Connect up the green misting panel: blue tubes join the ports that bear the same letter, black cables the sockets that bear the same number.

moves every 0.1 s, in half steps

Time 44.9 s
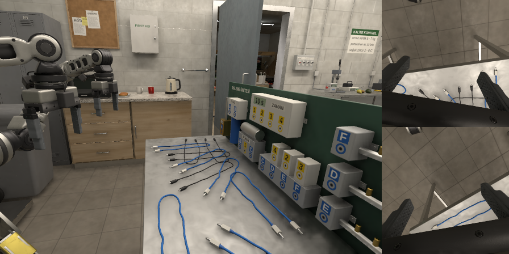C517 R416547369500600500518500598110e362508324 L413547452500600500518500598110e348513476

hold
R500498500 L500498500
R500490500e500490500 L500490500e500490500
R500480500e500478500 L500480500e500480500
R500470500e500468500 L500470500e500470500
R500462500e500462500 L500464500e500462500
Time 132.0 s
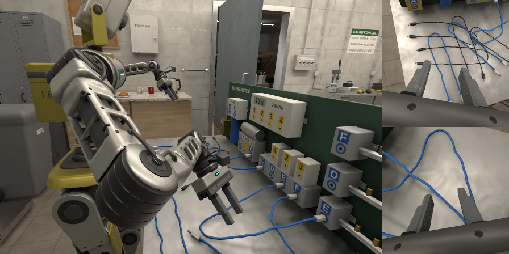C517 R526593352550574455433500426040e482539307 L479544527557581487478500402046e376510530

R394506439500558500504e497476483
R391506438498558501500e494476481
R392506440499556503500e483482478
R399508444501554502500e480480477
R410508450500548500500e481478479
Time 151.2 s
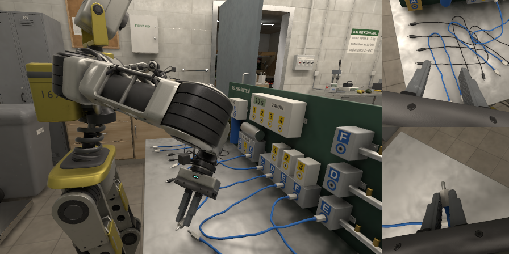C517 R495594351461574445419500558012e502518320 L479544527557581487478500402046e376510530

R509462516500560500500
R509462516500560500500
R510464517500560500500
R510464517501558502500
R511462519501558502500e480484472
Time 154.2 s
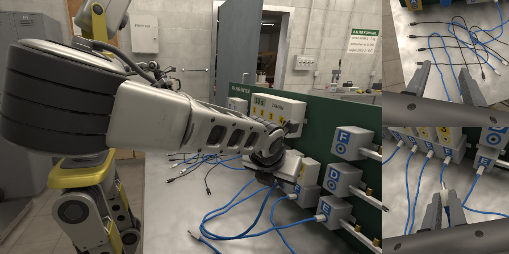C517 R555570360545573551575500434012e474508293 L479544527557581487478500402046e376510530

R549498486500558500500
R549500486501556502500
R552498486500554500500
R551500489500546500500
R551502496502536499500e543502531
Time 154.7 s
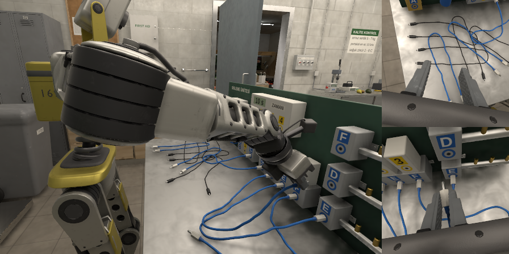C517 R570570357565573521531500405012e483508299 L479544527557581487478500402046e376510530

R548506500500522500500e541500532
R544506505e535498529
R532506505500502500500
R523502503
R510504501
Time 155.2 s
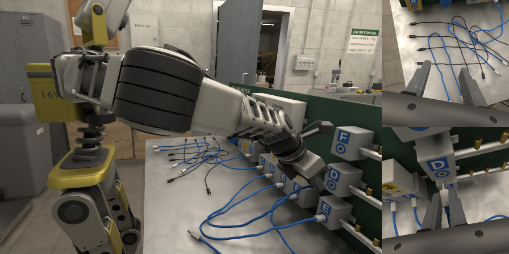C517 R580571357566573515521500402012e491508305 L479544527557581487478500402046e376511530

hold
R500500500
hold
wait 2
R507502501
R515502503498500501500
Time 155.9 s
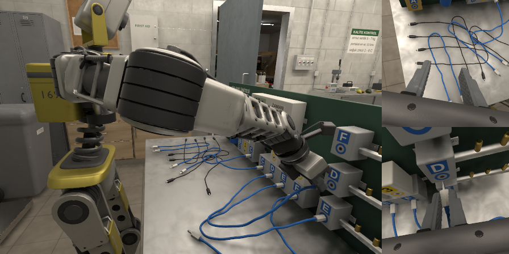C517 R581572358566573515521500402012e491508306 L479544527557581487478500402046e376511530

R518502504
R517500502
R515500503
R514500504
hold
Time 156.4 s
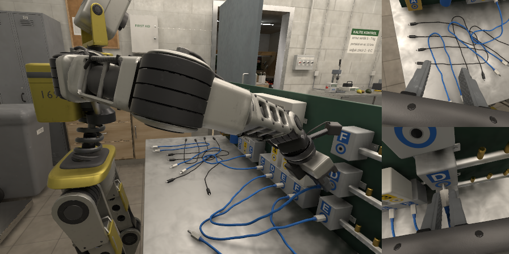C517 R584572358566574514521500402012e494509309 L479544527557581487478500402046e376511530

R508498502
hold
hold
R514498504501500497500
R519496505500500496500
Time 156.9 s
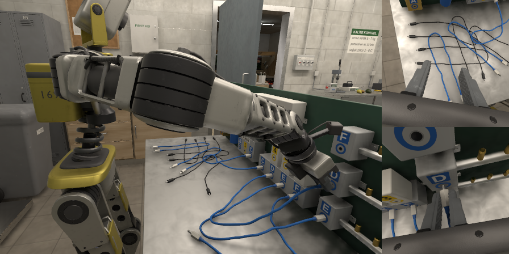C517 R585572358566574514521500402012e494509309 L479544527557581487478500402046e376511530

R523496508501500495500
R523494508501500495500
R527492507
R533492509502498492500
R538490510
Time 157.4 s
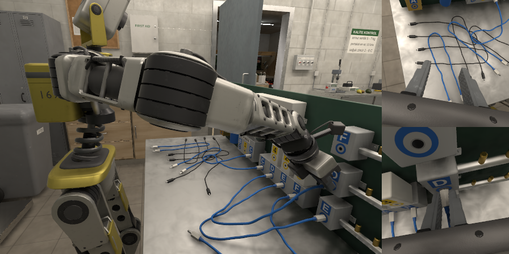C517 R587572359566574514521500402012e496509311 L478543526557581487478500402046e376511530

R542488513503500489500
R536488511
L505504501
hold
hold
R526492508501500493500
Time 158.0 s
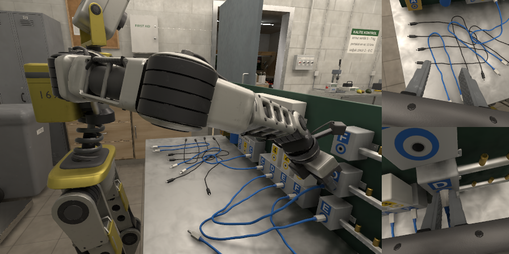C517 R587572359566574514521500402012e496509311 L478543526557581487478500402046e376511530

R516494504500500496500
R505498501501500497500 L505502501
R497500499500500500500
R496502500
hold
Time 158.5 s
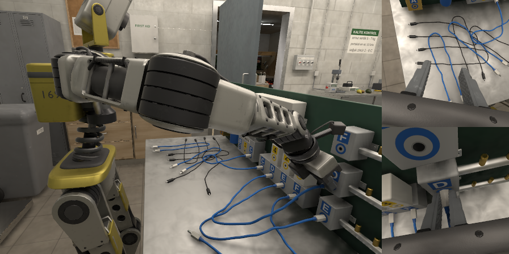C517 R587572359566574514521499402012e496509310 L479544527557581487478500402046e376511530

hold
R500500500500500500500 B500500500
hold
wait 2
R497500499500500500510
R497500499501500502512
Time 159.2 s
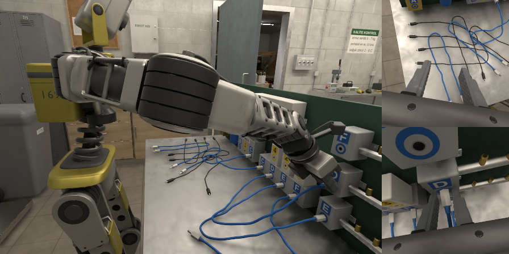C517 R587572359566574514521499402024e496509310 L479544527557581487478500402046e376511530

hold
R500498500500500500506
R493490499
R485480497
R471470493499496498500
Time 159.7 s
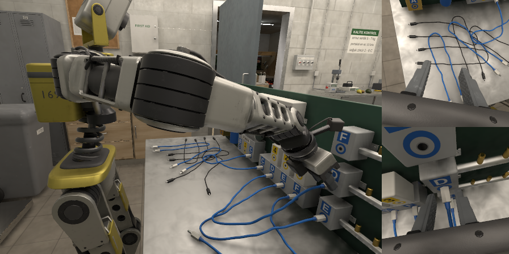C517 R585569358566574514521500402030e494509309 L479544527557581487478500402046e376511530

R458468494499488498503
R446474494500476500500
R440484495501462502500
R434494496501450502500
R429502497498444501503
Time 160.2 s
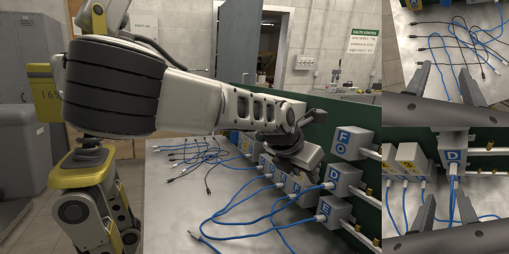C517 R569564357558574534551500414036e482507298 L479544527557581487478500402046e376511530

R427508498498440501500
R427512498500438500500
R426516499502438499500
R426520499500438500500
R424524500500438500500
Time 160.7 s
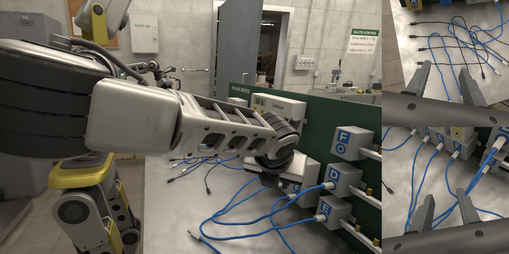C517 R549568356532574559588499453036e470508291 L479544527557581487478500402046e376511530

R424526500501438502504
R425526497500438500500
R424526495500438500503
R424528492500438500500
R425528494498438501500
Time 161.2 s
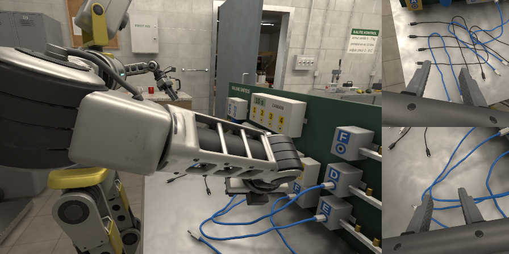C517 R529575354495574567600500508042e469510291 L479544527557581487478500402046e376511530

R430534494498438501500e521504509
R437540494500438500503e531504514
R449548495500438500500
R457554497498440501500
R462556498498444501500
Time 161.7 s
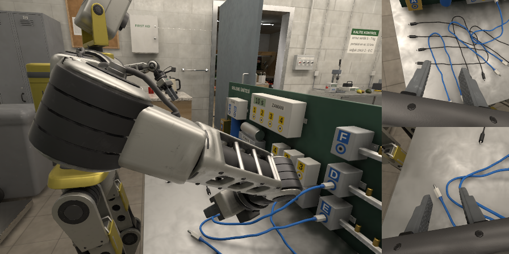C517 R514587353460574554580500560045e477513295 L479544527557581487478500402046e376511530

R469550497500450500500
R477538497500464500500
R487524498500476500500
R495512499
hold
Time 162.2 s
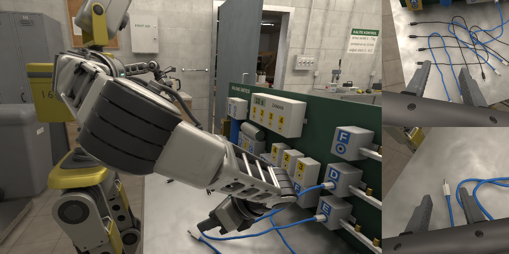C517 R510595352448574542563500578045e484517300 L479544527557581487478500402046e376511530

R500500500499500498500
hold
hold
R495510503500500500497
R490520506500500500486
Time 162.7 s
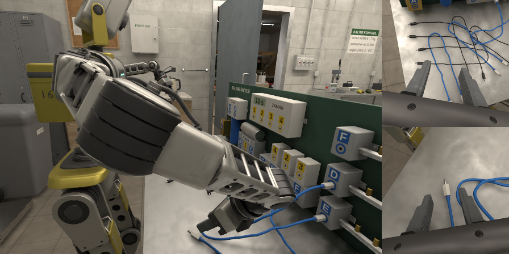C517 R509596353448575542563500578031e484517300 L479544527557581487478500402046e376511530

R482536513
R477546516500500500493
R477548516
R480542514
R487534510
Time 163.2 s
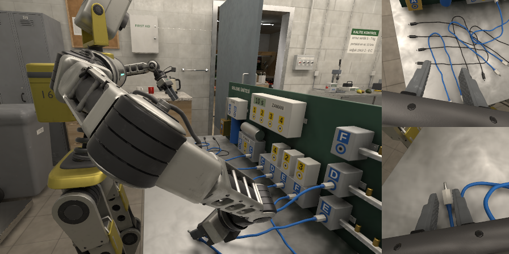C517 R504607357448574542563500578024e485521302 L479544527557581487478500402046e376511530

R491528505
R497520502
R498512501e508500507
hold
hold
